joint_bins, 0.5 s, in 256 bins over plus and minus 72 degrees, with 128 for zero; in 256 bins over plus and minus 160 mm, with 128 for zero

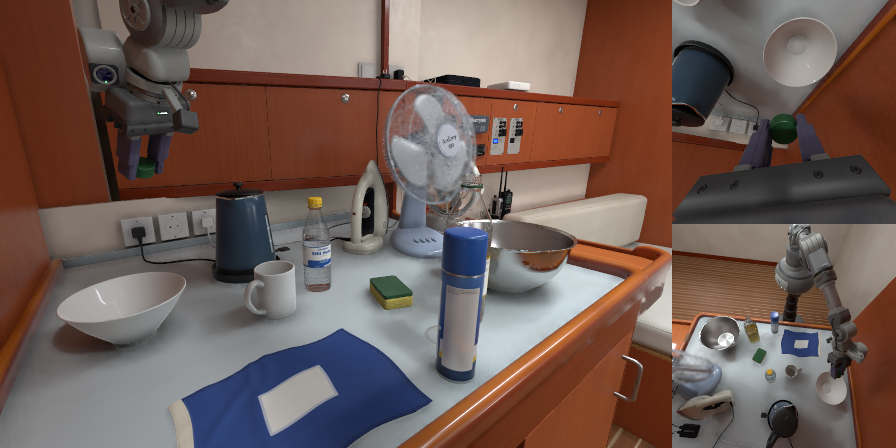R joints -51 68 28 52 -40 32 7, 391 700 303, 24 51 -83, -96 27 -11, 35. Torso joints 363. Camera -50 299 331, 95 19 -25, 19 -98 -2

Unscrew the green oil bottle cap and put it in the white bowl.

119 140 128 104 133 134 136 3 128
